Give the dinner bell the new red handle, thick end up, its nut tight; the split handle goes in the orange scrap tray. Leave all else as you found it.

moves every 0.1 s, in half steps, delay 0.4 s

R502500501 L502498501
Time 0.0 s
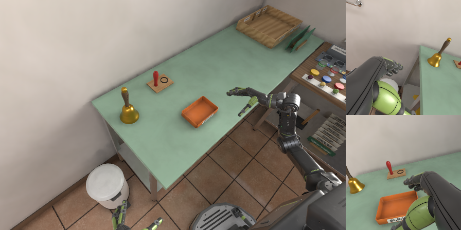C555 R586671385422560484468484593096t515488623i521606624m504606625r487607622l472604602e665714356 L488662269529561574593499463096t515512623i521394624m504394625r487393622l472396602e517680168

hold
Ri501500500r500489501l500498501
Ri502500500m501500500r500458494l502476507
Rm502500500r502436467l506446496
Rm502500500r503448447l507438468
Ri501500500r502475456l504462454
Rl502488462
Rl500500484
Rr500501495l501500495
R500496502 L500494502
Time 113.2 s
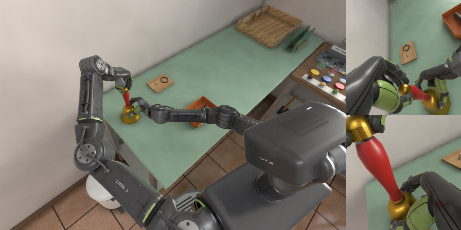C555 R460702395420560500499500600056t515509625i524578625m506582625r490542556l478542551e574674366 L459664392499600500448500414021t517470624i522435625m504433626r487440621l472438609e455634303

L507498502500404498500t499502500r500495500l500495500
L507496502500398498500t499502500i499500500m500501500
L505498503500390500500t499502500
L503498503500386500500t499501500
L503498503500392500500t499496500i500505500m500506499r500504500l500505500e571484572
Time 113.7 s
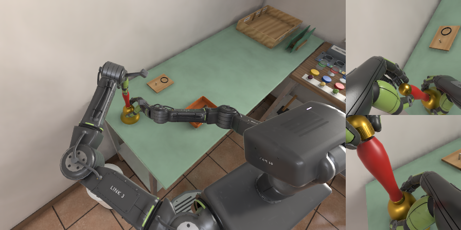C555 R459702395420560500499500600056t515509625i524578625m506582625r490542556l478542551e575674366 L459664393500600500524500403025t517472624i522433625m504431626r487435621l472433609e450631295

L504496501500412500500i500505500
L504498499500438500500i500505500m500505500r500504500l500506500
L505500497498468500500t500496500i500505500m500499500r500504500l500506500
L505500495498496499500t500501500i500501500m500501500r500505500
L503500495498524499500t500495499i500503499m500503499r500505500
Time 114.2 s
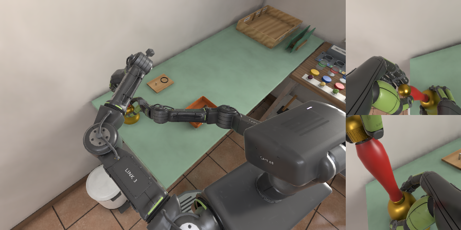C555 R460701395420560500499500600056t515509625i524578625m506582625r490542556l478542551e574674366 L459664394500600501594500466022t516472624i521435625m504435625r487434621l472432609e462626309

L503500495498550500500t501489497i499507498m500506498
L503500495500580500500t501484495i499509497m501506498e442504446
L503500495500602500500i499510497r500501500
Rt498522497i499491499 L502498493500610500500t500485495i499511496m501507497r500502500l501502500
L501498494500610500500t499486496
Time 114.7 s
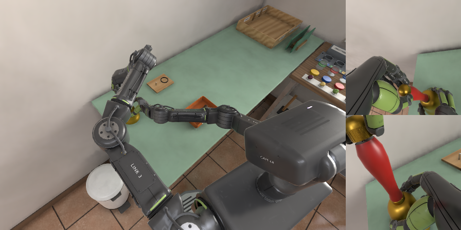C555 R460701395420560500499500600056t515509625i524578625m506582625r490542556l478542551e575674366 L460663394499600500596501474019t516470624i521437626m504435626r487441621l472439609e467625314

L499498494500606500500
L499498496500598500500i500510497m500507498e484522477
L499498496500594500500
L497498497500594500500
L498498499502590500500
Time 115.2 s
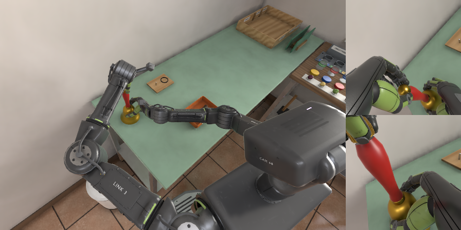C555 R459701394420560500499500600056t514509624i524578625m506582625r490542556l478542551e574674366 L460664393499600500536500407016t517468624i521438625m504436625r487443621l473441609e452629298

L500498498502574500500
L501500498500554500500t499491497i499506498m500504498
Lt500498500i500501500m500501500
Lt500502500i500498500m500498500r500498500l500498500
L500498498t500504500i500496500m500496500r500496500l500496500
